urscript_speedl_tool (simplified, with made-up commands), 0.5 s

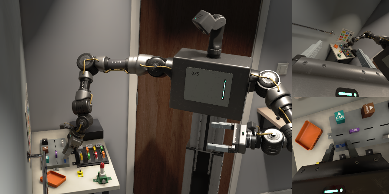R -370 1045 1595, -48 86 -14, -28 0 96, 40. L 277 656 1164, -96 7 27, 25 -23 94, 110. Base. Camera 1108, 2 40 92, 100 -5 0

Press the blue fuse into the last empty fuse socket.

right: speedl(in_tool([-0.022, 0.000, 0.040, 0.00, 0.00, 0.00]), a=5)
right: rq_move(163)
left: speedl(in_tool([0.000, 0.000, 0.000, 0.00, 0.00, 0.00]), a=5)
left: rq_move(0)
set_base([0.000, 0.000, 0.000])
